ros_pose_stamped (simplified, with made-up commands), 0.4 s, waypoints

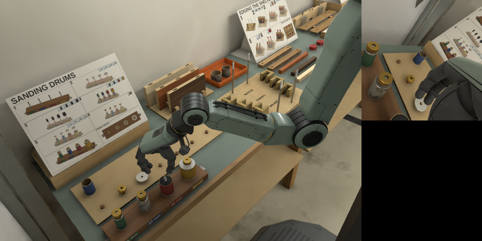R 414 410 128, 2 0 -100, 82 57 1, 47, tips 20 23 148, 31 89 150, 8 90 150, -14 50 73. Base. Camera -126 736 815, 60 -49 -63, -68 -72 -9
pose: {position: {x: 0.4141, y: 0.4102, z: 0.1281}, orientation: {x: 0.464, y: 0.886, z: 0.005, w: 0.006}}
gripper: {position: 0.0475}
thumb: {thumb_x: 0.0196, thumb_y: 0.0227, thumb_z: 0.1485}
index: {index_x: 0.0307, index_y: 0.0890, index_z: 0.1500}
middle: {middle_x: 0.0082, middle_y: 0.0896, middle_z: 0.1499}
ring: {ring_x: -0.0136, ring_y: 0.0501, ring_z: 0.0730}
base: {forward: 0.0000, left: 0.0000, turn_left: 0.000}

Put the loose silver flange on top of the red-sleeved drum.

pose: {position: {x: 0.4509, y: 0.4161, z: 0.1282}, orientation: {x: 0.233, y: 0.972, z: 0.009, w: 0.003}}
thumb: {thumb_x: 0.0197, thumb_y: 0.0225, thumb_z: 0.1485}
index: {index_x: 0.0307, index_y: 0.0894, index_z: 0.1499}
ring: {ring_x: -0.0137, ring_y: 0.0490, ring_z: 0.0787}
